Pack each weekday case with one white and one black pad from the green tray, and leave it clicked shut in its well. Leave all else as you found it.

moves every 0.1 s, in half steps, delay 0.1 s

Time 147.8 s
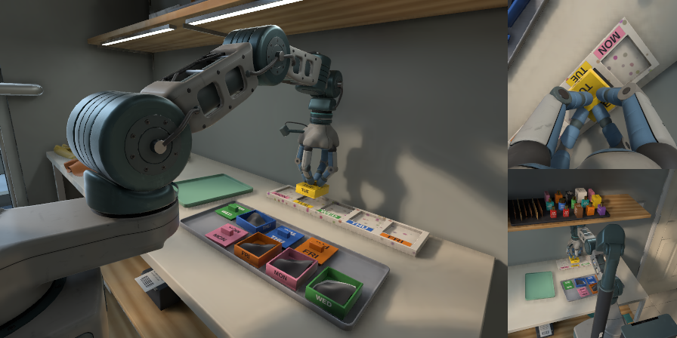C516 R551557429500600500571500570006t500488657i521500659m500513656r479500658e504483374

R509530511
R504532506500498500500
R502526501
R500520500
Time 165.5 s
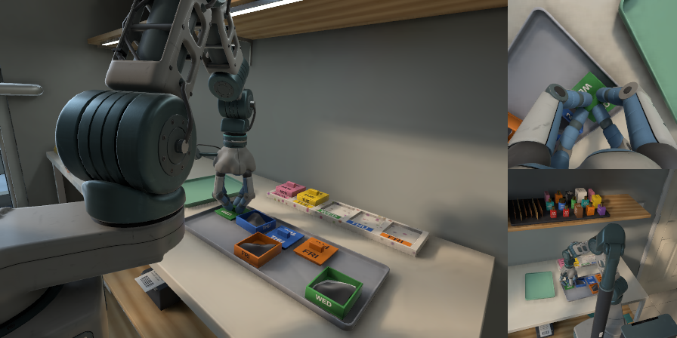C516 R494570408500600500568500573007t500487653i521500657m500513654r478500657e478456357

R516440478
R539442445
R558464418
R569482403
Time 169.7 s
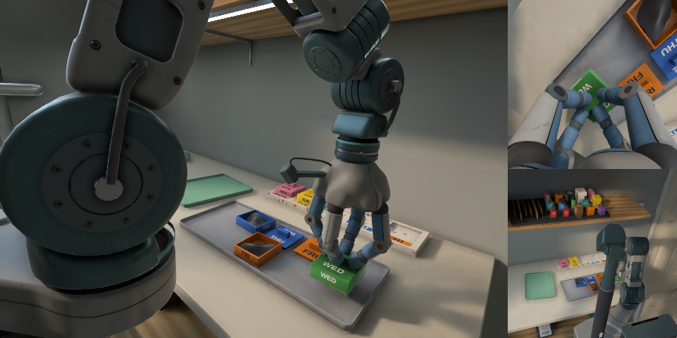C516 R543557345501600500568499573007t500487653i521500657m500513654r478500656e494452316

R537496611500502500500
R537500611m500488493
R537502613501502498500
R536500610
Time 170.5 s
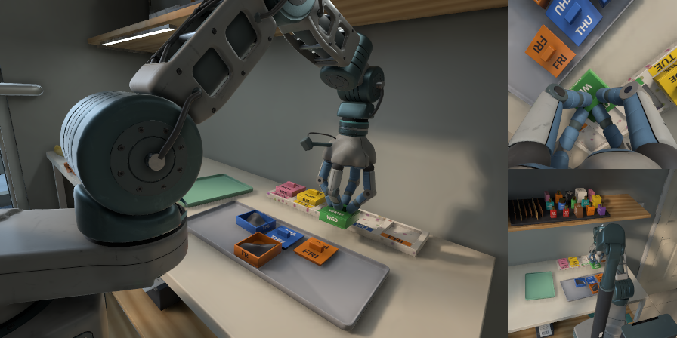C516 R559557393499600499570501571007t500487653i521500657m500513654r478500656e508470351

R536498602503502499500
R530500588503502499500
R523500564
R512498535
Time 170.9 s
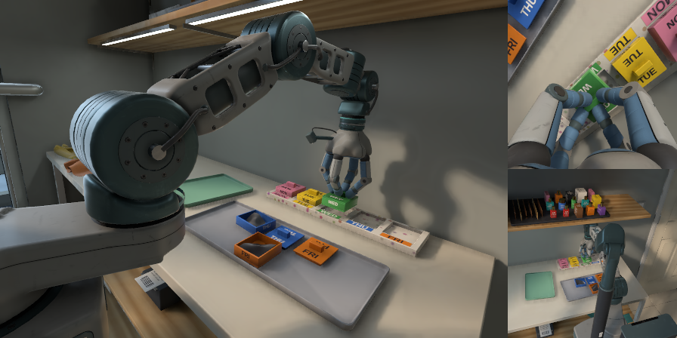C516 R565557412499600499571501570007t500487653i521500657m500513654r478500656e513486366

hold
hold
R502498501
hold
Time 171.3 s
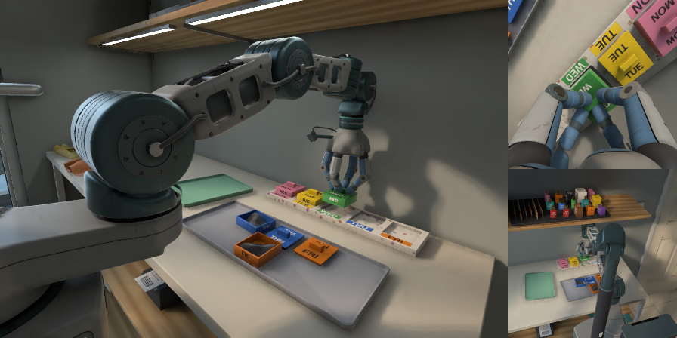C516 R566556415500600500571500570007t500487653i521500657m500513654r478500656e513488367

hold
hold
R501518498
R501538498
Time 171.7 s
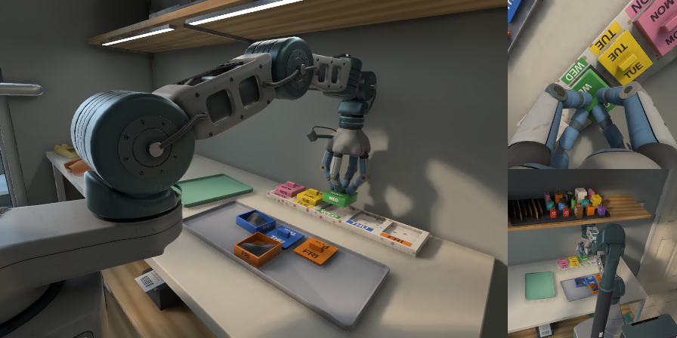C516 R566558415500600500571500570007t500487653i521500657m500513654r478500656e513488367

R501542498
R500532500i477500488
R500516500
hold
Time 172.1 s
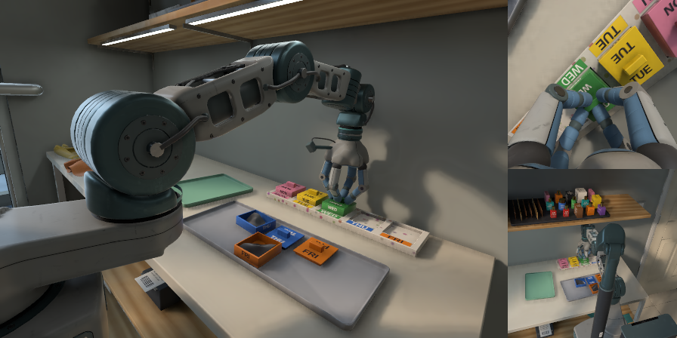C516 R567564415500600500571500570007t500487653i521500656m500513654r478500656e513489367

hold
R500506500
R504500501
R506500502
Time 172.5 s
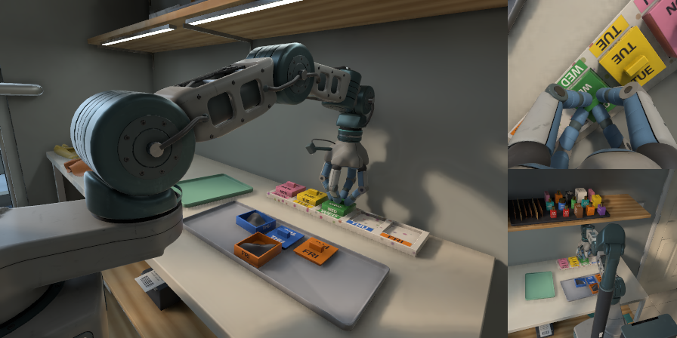C516 R567564415500600500571500570007t500487653i521500657m500513654r478500656e514490367

hold
hold
R502502501
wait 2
Rt500502499i488500495m500494497r512500495
Rt500499500i499500500m500499500r499500500
Rt500498500i502500500m500502500r498500500
Rt500496500i504500500m500504500r496500500
Rt500492501i506500500m500509501r495500500
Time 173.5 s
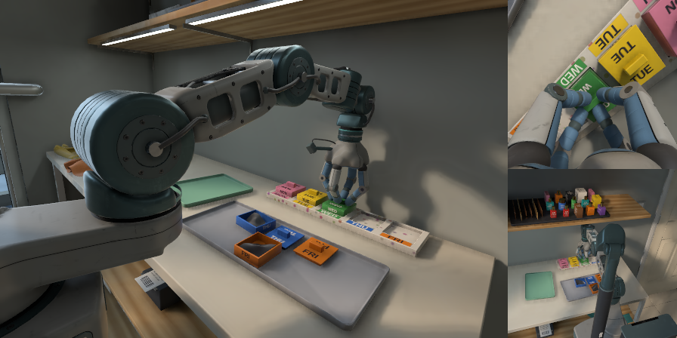C516 R567564415500600500571500570012t500484653i523500657m500515654r476500657e514491367

Rt500490503i507500501m500511503r493500501
Rt500492503i507500501m500510503r493500501
Rt500495502i507500501r493500501
R494492494t500497501i506500501m500504501r494500501
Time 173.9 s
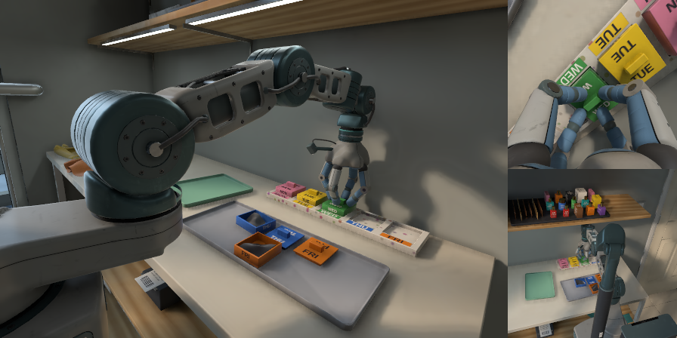C516 R567564415500600500571500570033t500474656i528500657m500526657r471500657e514491367

R482472484t500498501i505500501r495500501
R464462467i500500501r501500501
R441468447i497500500r504500500e469410440
R427482434499498502500i496500500
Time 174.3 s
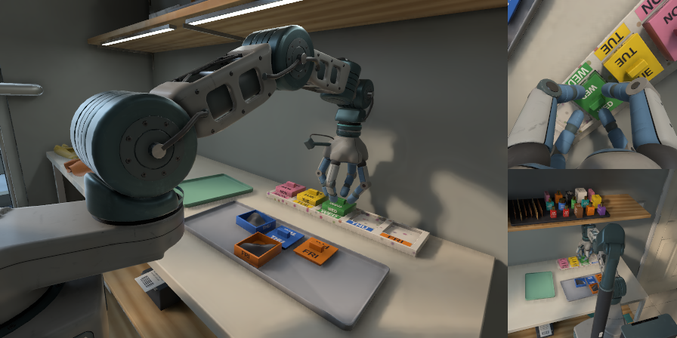C516 R560559409501600500571500570037t500472657i531500658m500528657r469500658e509477360

R421488426499496502500r503500500
R419494427
R419498427499498502500
R421502426499498502500
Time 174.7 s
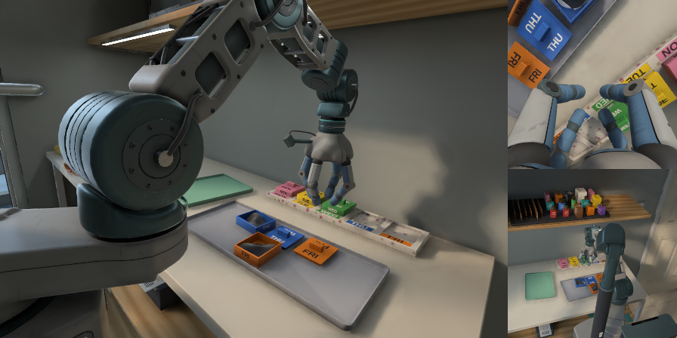C516 R545557396501600500570499572037t500472657i529500658m500528657r471500658e499461345

R424508429499496502500
R433512440
R447514451
R464510467
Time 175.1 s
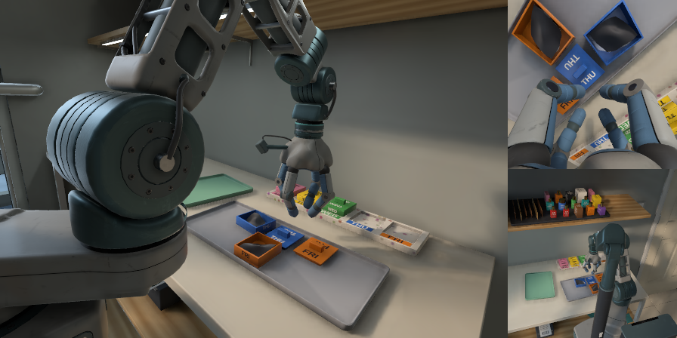C516 R529559381501600501568499573037t500472657i528500658m500528657r471500658e491454334

R484504484497498501500
hold
hold
hold
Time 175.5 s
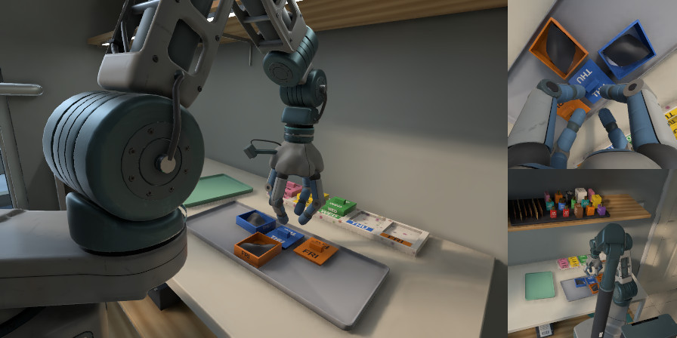C516 R527560379500600500568500574037t500472657i528500658m500528657r471500658e490453333

R500500500
R496508501
R487518500
R484528499
